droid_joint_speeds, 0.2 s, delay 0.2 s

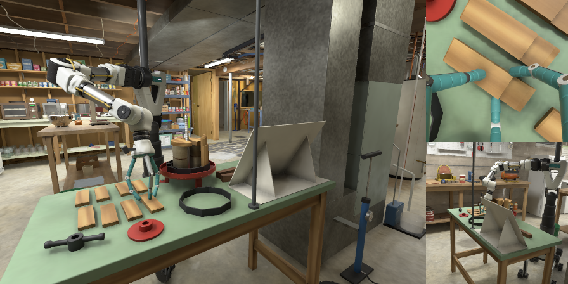R joints 75 78 -100 88 -109 54 45, 503 -541 21, 24 -18 -95, -87 40 -29, 42, tips 0 -25 198, 25 12 199, -26 12 199. Torso joints 381. Base. Camera 1053 -1045 342, -47 86 -18, 88 48 -1

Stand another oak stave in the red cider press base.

[0.16, 0.15, 0.23, 0.12, 0.07, 0.24, -0.16, 0.85, 0.000, 0.000, 0.000, 0.000, 0.000, 0.000, 0.000, 0.000, 0.000, 0.000, 0.000, 0.000, 0.00]
